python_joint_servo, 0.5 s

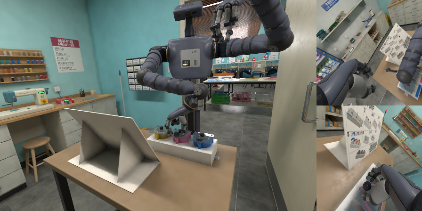R joints 66 7 -92 73 59 -115 165, 501 -76 114, 0 -1 -100, -13 -99 1, 37, tips 15 21 124, 24 73 126, 6 73 126, -10 41 62, -22 40 57. L joints 85 30 -47 89 80 -94 5, 571 102 501, 0 0 -100, -65 76 0, 25, tips 15 -27 124, 24 -67 125, 6 -66 125, -10 -40 66, -21 -39 59. Torso joints 870. Base. Camera 1137 -20 415, -95 -20 -25, -19 98 -7
right.servo_j([1.150, 0.118, -1.599, 1.271, 1.024, -2.011, 2.874])
right.gripper.move(0.037)
right.move_thumb(0.015, 0.021, 0.124)
right.move_index(0.024, 0.073, 0.126)
right.move_middle(0.006, 0.073, 0.126)
right.move_ring(-0.010, 0.041, 0.062)
right.move_little(-0.022, 0.040, 0.057)
left.servo_j([1.483, 0.517, -0.819, 1.560, 1.395, -1.635, 0.084])
left.gripper.move(0.025)
left.move_thumb(0.015, -0.027, 0.124)
left.move_index(0.024, -0.067, 0.125)
left.move_middle(0.006, -0.066, 0.125)
left.move_ring(-0.010, -0.040, 0.066)
left.move_little(-0.021, -0.039, 0.059)
torso.move(0.870)
base.move(0.000, 0.000, 0.000)

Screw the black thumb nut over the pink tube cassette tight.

right.servo_j([1.295, 0.299, -1.879, 1.708, 0.747, -1.673, 2.321])
right.move_ring(-0.010, 0.041, 0.065)
right.move_little(-0.022, 0.039, 0.059)
left.servo_j([1.481, 0.518, -0.819, 1.560, 1.394, -1.634, 0.083])
left.move_thumb(0.015, -0.026, 0.125)
left.move_ring(-0.010, -0.041, 0.065)
